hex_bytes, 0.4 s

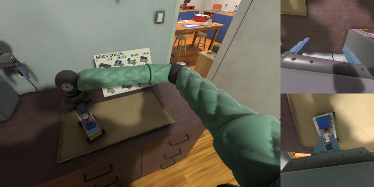R -283 482 380, 0 100 0, 78 0 63, 24. L -651 346 506, 0 100 0, -98 0 -21, 110. Camera 607, 0 66 75, 100 -1 0

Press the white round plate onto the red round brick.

7F78007FA7FA7FB8014628057FD7FB800800800000
